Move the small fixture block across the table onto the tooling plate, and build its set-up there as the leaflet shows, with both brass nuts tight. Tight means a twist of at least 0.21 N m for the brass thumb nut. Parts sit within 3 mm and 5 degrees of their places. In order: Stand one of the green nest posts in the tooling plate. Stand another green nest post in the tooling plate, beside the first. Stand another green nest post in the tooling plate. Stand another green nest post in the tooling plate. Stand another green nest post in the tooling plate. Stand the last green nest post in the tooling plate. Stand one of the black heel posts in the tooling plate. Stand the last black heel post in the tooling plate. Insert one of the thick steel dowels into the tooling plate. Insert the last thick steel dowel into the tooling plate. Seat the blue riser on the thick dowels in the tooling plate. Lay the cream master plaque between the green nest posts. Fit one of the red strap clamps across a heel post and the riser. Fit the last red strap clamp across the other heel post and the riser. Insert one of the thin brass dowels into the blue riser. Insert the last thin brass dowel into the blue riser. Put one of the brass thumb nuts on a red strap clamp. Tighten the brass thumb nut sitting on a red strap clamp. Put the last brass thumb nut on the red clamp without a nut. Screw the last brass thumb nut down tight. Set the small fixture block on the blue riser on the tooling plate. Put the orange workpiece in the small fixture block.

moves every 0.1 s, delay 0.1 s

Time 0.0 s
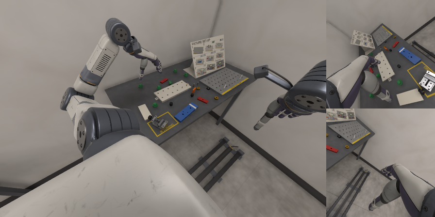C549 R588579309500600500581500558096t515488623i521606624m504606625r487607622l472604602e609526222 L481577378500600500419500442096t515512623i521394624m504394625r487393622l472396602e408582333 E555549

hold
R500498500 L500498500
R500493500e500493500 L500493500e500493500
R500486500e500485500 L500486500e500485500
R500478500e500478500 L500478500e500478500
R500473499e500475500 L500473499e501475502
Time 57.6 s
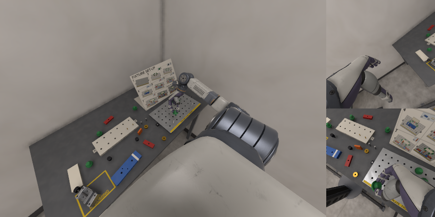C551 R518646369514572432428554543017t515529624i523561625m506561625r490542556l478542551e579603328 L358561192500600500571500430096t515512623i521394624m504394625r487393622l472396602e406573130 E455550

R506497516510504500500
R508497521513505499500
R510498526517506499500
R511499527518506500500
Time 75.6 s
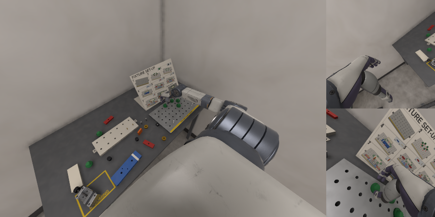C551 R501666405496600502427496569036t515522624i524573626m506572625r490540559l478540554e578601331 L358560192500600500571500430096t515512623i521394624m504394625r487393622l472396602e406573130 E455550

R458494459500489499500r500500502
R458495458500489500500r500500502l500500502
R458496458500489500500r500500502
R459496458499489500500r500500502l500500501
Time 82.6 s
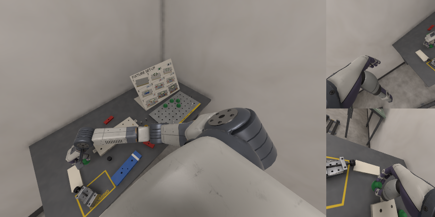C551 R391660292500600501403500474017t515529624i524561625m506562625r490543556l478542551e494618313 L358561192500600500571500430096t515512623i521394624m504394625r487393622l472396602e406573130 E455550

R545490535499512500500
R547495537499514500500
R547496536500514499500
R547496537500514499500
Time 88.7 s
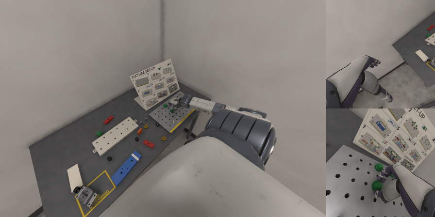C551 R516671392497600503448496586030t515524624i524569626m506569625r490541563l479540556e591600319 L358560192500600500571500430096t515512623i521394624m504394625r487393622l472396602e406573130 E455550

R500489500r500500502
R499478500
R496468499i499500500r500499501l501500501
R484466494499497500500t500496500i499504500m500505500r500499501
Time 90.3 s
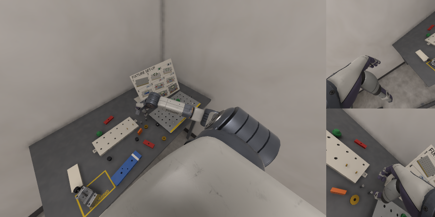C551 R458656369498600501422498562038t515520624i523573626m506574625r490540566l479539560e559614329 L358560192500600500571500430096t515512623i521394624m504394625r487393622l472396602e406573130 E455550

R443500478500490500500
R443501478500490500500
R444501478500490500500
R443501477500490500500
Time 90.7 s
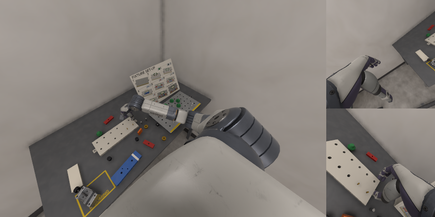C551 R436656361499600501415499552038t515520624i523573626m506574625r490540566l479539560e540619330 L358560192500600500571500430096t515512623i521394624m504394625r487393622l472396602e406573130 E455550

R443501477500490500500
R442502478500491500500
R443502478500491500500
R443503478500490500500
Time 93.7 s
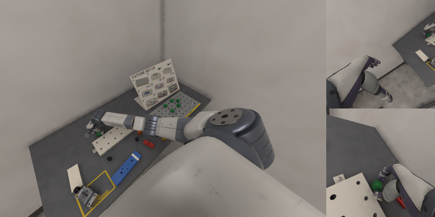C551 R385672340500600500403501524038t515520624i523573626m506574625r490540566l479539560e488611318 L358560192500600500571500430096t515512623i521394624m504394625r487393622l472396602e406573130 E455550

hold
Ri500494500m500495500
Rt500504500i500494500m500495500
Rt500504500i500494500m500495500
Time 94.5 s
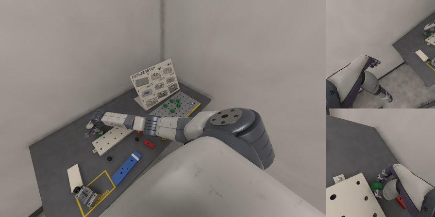C551 R385672340500600500403500524021t515527625i524561627m506565626r490540566l479539560e488611318 L358560192500600500571500430096t515512623i521394624m504394625r487393622l472396602e406573130 E455550

Rt501511497m500496498r500500497l501500497
Rt501509498i499496498r500500497l501501497
Rt501506499i499493498r500500497l501501497
Rt501507499i499492498r500500497
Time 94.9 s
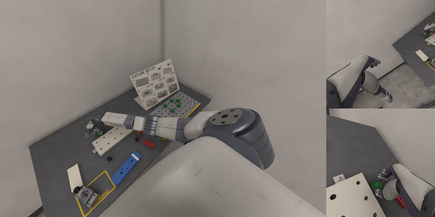C551 R385672340500600500403500524018t515529624i524563626m506562624r490540563l479539557e488611318 L358560192500600500571500430096t515512623i521394624m504394625r487393622l472396602e406573130 E455550

Rr500500497l500500498
Rr500500497l500500498
Rl500500498
Rr500501498l500501498
hold
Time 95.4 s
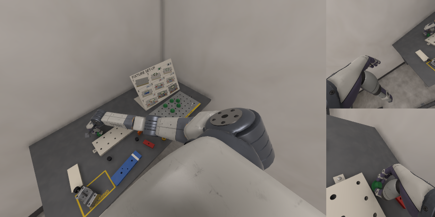C551 R385672340500600500403500524018t515529624i524563626m506562624r490540559l479540553e488611318 L358560192500600500571500430096t515512623i521394624m504394625r487393622l472396602e406573130 E455550

hold
R500495500t502508498r499501499l500501499
R500490500
R500485500
R500484500r500501499
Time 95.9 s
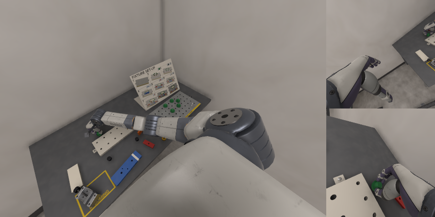C551 R385671340500600500403500524018t515529624i524563626m506562624r490541557l478542552e489611318 L358560192500600500571500430096t515512623i521394624m504394625r487393622l472396602e406573130 E455550

R500478500
R503474502e507496511
R517473508
R533478514
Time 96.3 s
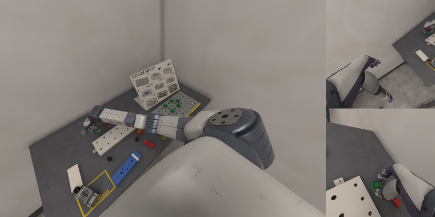C551 R386663340500600500403500524018t515529624i524563626m506562624r490542557l478542551e490610321 L358560192500600500571500430096t515512623i521394624m504394625r487393622l472396602e406573130 E455550

R547485520
R553489523t501509498i498491497m500497500r500501499
R556493524t501510497i498490497m500497499
R555495524
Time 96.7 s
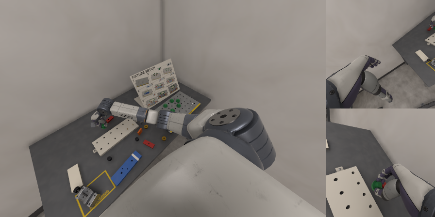C551 R398656346500600500403500524018t515529624i524563626m506562624r490542557l478542551e506614328 L358561192500600500571500429096t515512623i521394624m504394625r487393622l472396602e406573130 E455550

R555495524
R555495524t502511497
R556495524
R555496524
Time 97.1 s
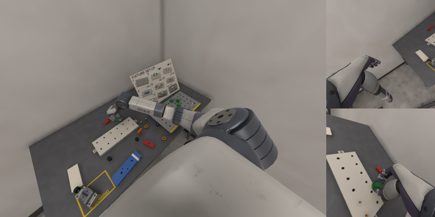C551 R420654355500600500403500524018t515529624i524563626m506562624r490543556l478542551e526615334 L358561192500600500571500430096t515512623i521394624m504394625r487393622l472396602e406573130 E455550

R554496524500500501500
R555497524
R556498524
R555499524499500500500
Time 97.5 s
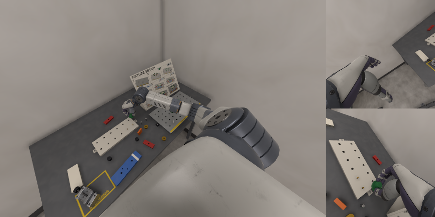C551 R444652366499600500403499524018t515529624i524563626m506562624r490543556l478542551e546611337 L358561192500600500571500430096t515512623i521394624m504394625r487393622l472396602e406573130 E455550

R554499524499500501500
R555500524
R555500524
R555500524499500501500
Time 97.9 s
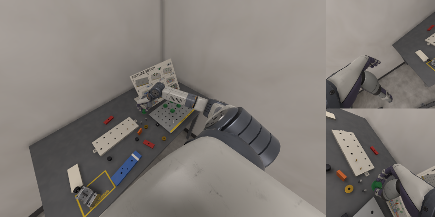C551 R466651376498600500403498524018t515529624i524563626m506562624r490543556l478542551e565604337 L358561192500600500571500430096t515512623i521394624m504394625r487393622l472396602e406573130 E455550

R555501524
R555502524499500501500
R554504524500500501500
R550509522500500501500
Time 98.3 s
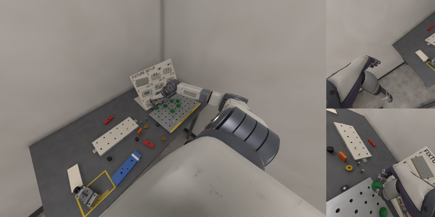C551 R484651384497600499403497524018t515529624i524563626m506562624r490543556l478542551e579594336 L358561192500600500571500430096t515512623i521394624m504394625r487393622l472396602e406573130 E455550

R536523516500500501500
R520535509
R507536502
R502527501
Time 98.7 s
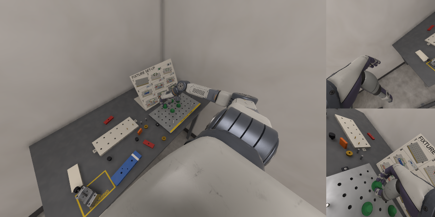C551 R502659392495600499403495524018t515529624i524563626m506562624r490543556l478542551e583593333 L358560192500600500571500430096t515512623i521394624m504394625r487393622l472396602e406573130 E455550

R500514501
hold
hold
hold
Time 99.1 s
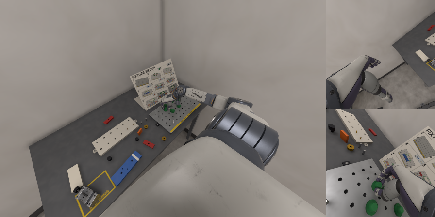C551 R503666392495600499403496524018t515529624i524563626m506562624r490543556l478542551e582597332 L358561192500600500571500430096t515512623i521394624m504394625r487393622l472396602e406573130 E455550

hold
Rt501510498m500498500
hold
R500500499
hold
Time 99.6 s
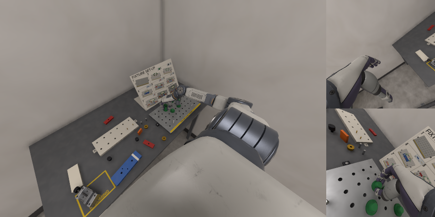C551 R502666392495600499403496524017t515529624i524561626m506562625r490543556l478542551e581597332 L358561192500600500571500430096t515512623i521394624m504394625r487393622l472396602e406573130 E455550

Rt501507498i499493497m500499499
hold
Ri499493498
R501501500501500500500i499494498
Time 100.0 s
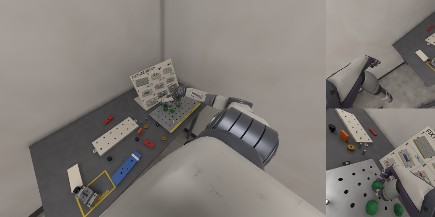C551 R502666392495600499403496524018t515529624i524561625m506562625r490543556l478542551e582597332 L358561192500600500571500430096t515512623i521394624m504394625r487393622l472396602e406573130 E455550

R501503500
R500505500
R500505500
R500504500
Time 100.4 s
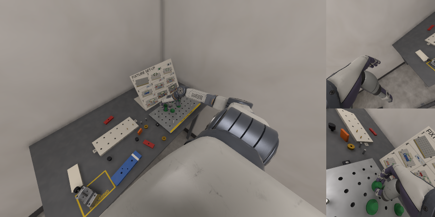C551 R503667392495600500403495524018t515529624i524561625m506562625r490543556l478542551e581597332 L358561192500600500571500430096t515512623i521394624m504394625r487393622l472396602e406573130 E455550

R500503500
R500502500
hold
hold
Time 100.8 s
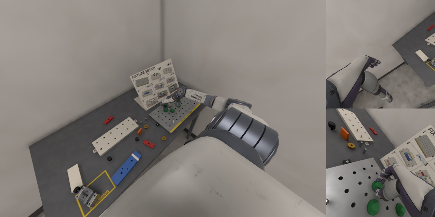C551 R502669392495600500403495524018t515529624i524561625m506562624r490543556l478542551e581598331 L358561192500600500571500430096t515512623i521394624m504394625r487393622l472396602e406573130 E455550

R500503500
R500506500
R500508500
R500507500t502506499i499495499m500499500
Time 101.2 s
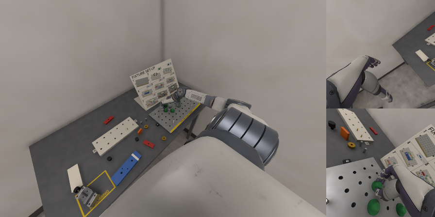C551 R503670392495600500403495524018t515529624i524561625m506562624r490543556l478542551e581599331 L358561192500600500571500430096t515512623i521394624m504394625r487393622l472396602e406573130 E455550

Rt501502500i500498500
Rt500499500i500501500m500501500
Rt500497500i500503500m500503500
Rt500495500i500505500m500505500
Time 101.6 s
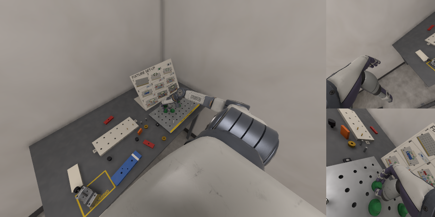C551 R502671392495600500403495524018t515528624i524562626m506562625r490543556l478542551e580600331 L358561192500600500571500430096t515512623i521394624m504394625r487393622l472396602e406573130 E455550

Ri500504500
Rt500496500
Rm500501500
Rt500499500
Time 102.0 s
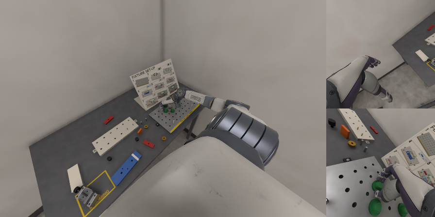C551 R503672392495600500403495524028t514523624i524567626m506567625r490543556l478542551e580600331 L358561192500600500571500430096t515512623i521394624m504394625r487393622l472396602e406573130 E455550

Rt500501500
hold
Ri500502500m500501500r500499504l500498502
Rl501498503
Rr500499503l501498503
R500496500r500500502l501499502
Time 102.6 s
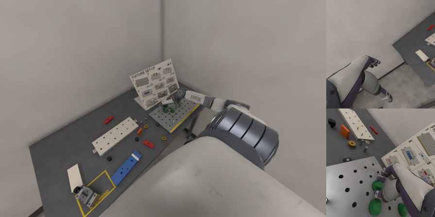C551 R503672392495600500403495524029t515524624i524568626m506568625r490542559l479540554e580600331 L358561192500600500571500430096t515512623i521394624m504394625r487393622l472396602e406573130 E455550

R500489500r500500502l500500502
R499478499m500501500l500500502
R498467497r500500502
R490467488t500496500i500505499m500505500r500500502l500500502e514476506
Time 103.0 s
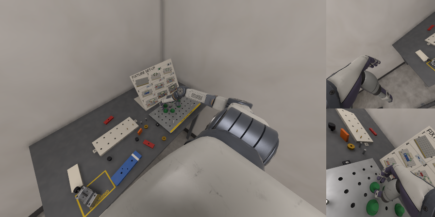C551 R502666392495600500403495524030t515524624i524569626m506569625r490542562l479539556e581597331 L358561192500600500571500430096t515512623i521394624m504394625r487393622l472396602e406573130 E455550

R478475472r500500502e510482504
R467486459500500499500i500504500r500500502l500500502
R462492453
R461495453500500499500r500499501l500500502
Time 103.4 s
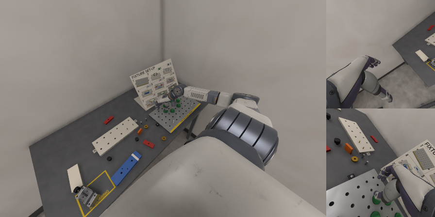C551 R495657383496600500403496524038t514521624i524573625m506573625r490542564l478539558e585591333 L358560192500600500571500430096t515512623i521394624m504394625r487393622l472396602e406573130 E455550

R462497453r500499501
R462498454500500499500
R462500453r500499501l501500500
R461501452500500499500
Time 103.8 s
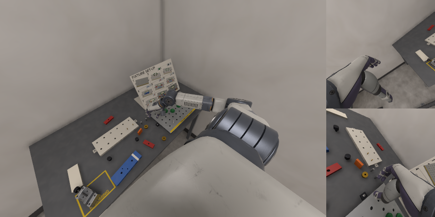C551 R479656362497600500403497524038t514520624i524574625m506573625r490541565l478539560e582597332 L358561192500600500571500430096t515512623i521394624m504394625r487393622l472396602e406573130 E455550

R461503452
R461504453500500499500
R462506453499500498500
R465510457
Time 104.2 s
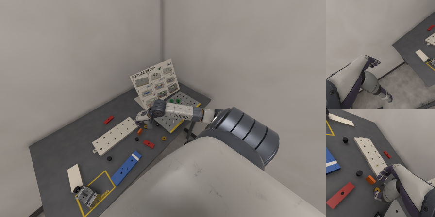C551 R464657343499600500403499524038t514520624i524574625m506573625r490540566l479539560e571610327 L358561192500600500571500430096t515512623i521394624m504394625r487393622l472396602e406573130 E455550

R470518462
R479523473
R490524486
R498518497
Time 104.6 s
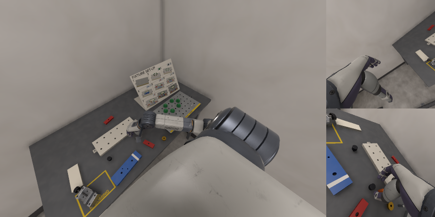C551 R454663331500600500403500524038t514520624i524574625m506573625r490540566l479539560e560621321 L358561192500600500571500430096t515512623i521394624m504394625r487393622l472396602e406573130 E455550

hold
hold
R500500500
hold
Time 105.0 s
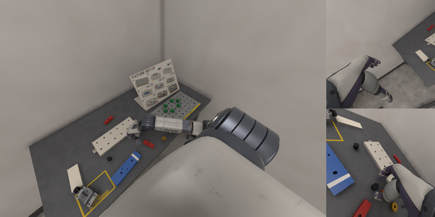C551 R453668330500600500403500524038t514520624i524574625m506573625r490540566l479539560e559622319 L358560192500600500571500430096t515512623i521394624m504394625r487393622l472396602e406573130 E455550

hold
hold
hold
R501507500
R501513500
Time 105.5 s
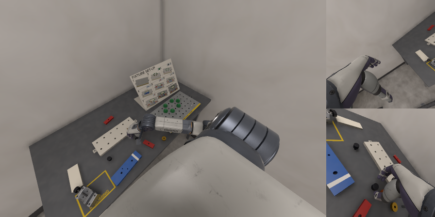C551 R453668330500600500403500524038t514520624i524574625m506573625r490540566l479539560e559622319 L358561192500600500571500430096t515512623i521394624m504394625r487393622l472396602e406573130 E455550

R501517500
R500516500501499500500
R500511500
hold
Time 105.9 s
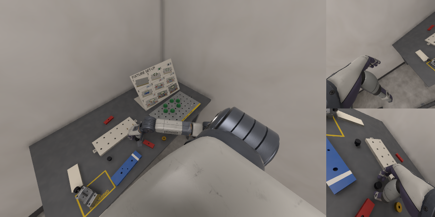C551 R453674330500600500403500523038t514520624i524574625m506573625r490540566l479539560e559623317 L358561192500600500571500430096t515512623i521394624m504394625r487393622l472396602e406573130 E455550

hold
Rt501505500i500495500m500496500
hold
Ri500495500m500496500
Rt500504500i500495500m500496500
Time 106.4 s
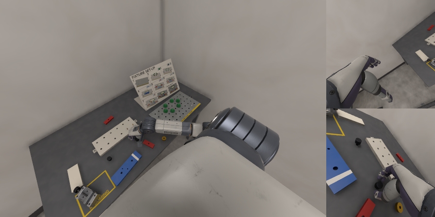C551 R453674330500600500403500523032t515523624i524570625m506571625r490540566l479539560e559623317 L358561192500600500571500430096t515512623i521394624m504394625r487393622l472396602e406573130 E455550

Ri500495500m500496500
Rt500504500i500495500m500496500
Rt500504500i500495500m500496500
Rt500504500i500495500m500496500
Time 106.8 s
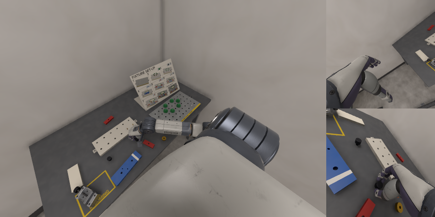C551 R453674330500600500403500523023t515527624i524564625m506566625r490540566l479539560e559623317 L358561192500600500571500430096t515512623i521394624m504394625r487393622l472396602e406573130 E455550

Rt500499500i500499500m500496500
Rm500498501
Rt500505499i499497499m500500499
Rt501511498i499494499m500498499r500500497l500500498
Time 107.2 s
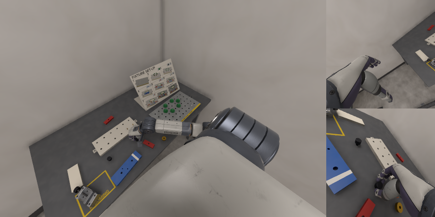C551 R453674330500600500403500523019t515528625i524562626m506562625r490540566l479539560e559623317 L358561192500600500571500430096t515512623i521394624m504394625r487393622l472396602e406573130 E455550

Ri499495499
Ri499495499m500497499r500500497l501500497
Ri499494498r500500497
Rm500496498r500500497l501500498
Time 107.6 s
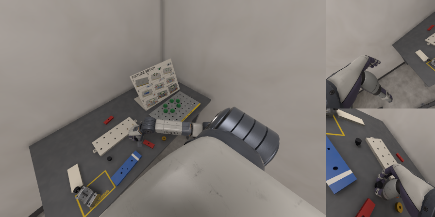C551 R453674330500600500403500523017t515530624i524561626m506563625r490540563l479539557e559623317 L358561192500600500571500430096t515512623i521394624m504394625r487393622l472396602e406573130 E455550

Rr500500497l500500498
Rr500500497l500500498
Rt501509497m500497499l500500498
Rr500501498l500501498
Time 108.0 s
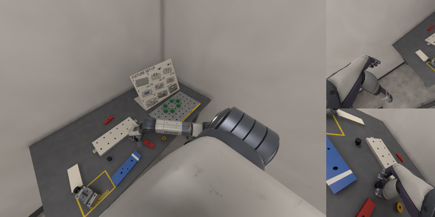C551 R453674330500600500403500523017t515530624i524561626m506562625r491540560l479539555e559623317 L358561192500600500571500430096t515512623i521394624m504394625r487393622l472396602e406573130 E455550

Rt501510497l500501498
Rr499501498
Ri499494498m500496499l500501499
Rr499501499l500501499
R500497500
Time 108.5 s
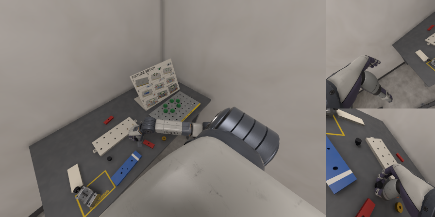C551 R453674330500600500403500523017t515530624i524561626m506563625r490541557l479541552e559623317 L358561192500600500571500430096t515512623i521394624m504394625r487393622l472396602e406573130 E455550

R500492500t501511497r500502499l500501499
R500487500
R500484500m500496498
R500480500i498493498
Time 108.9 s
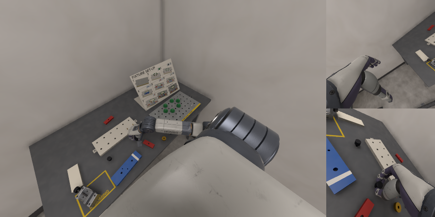C551 R453672330500600500403500523017t515530624i525561626m506562625r490543556l478542551e559623318 L358561192500600500571500430096t515512623i521394624m504394625r487393622l472396602e406573130 E455550

R500474500
R505467504500502500500
R515462512500506500500
R529468522499510499500
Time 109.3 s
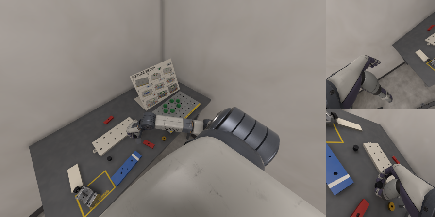C551 R453664330500600500403500524017t515530624i524561626m506562625r490543556l478542551e560621320 L358561192500600500571500430096t515512623i521394624m504394625r487393622l472396602e406573130 E455550

R541481529499513499500
R547492534500515500500e541479498
R549496536500516500500
R549497536500516500500
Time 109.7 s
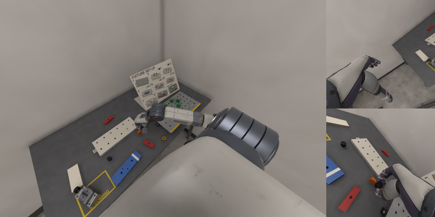C551 R468653341500600500408500540017t515530624i524561626m506562625r490543556l478542551e572614322 L358561192500600500571500430096t515512623i521394624m504394625r487393622l472396602e406573130 E455550

R549497537500517500500
R549497537500517499500
R549497536500516499500
R550497537500516499500
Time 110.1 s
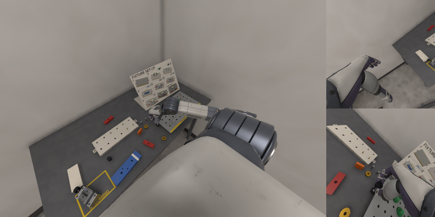C551 R487652355500600499419500559017t515530624i524561626m506562625r490543556l478542551e587603321 L358560192500600500571500430096t515512623i521394624m504394625r487393622l472396602e406573130 E455550

R549498536500516500500
R549499537501517500500
R549500536501517500500
R549500536501517500500
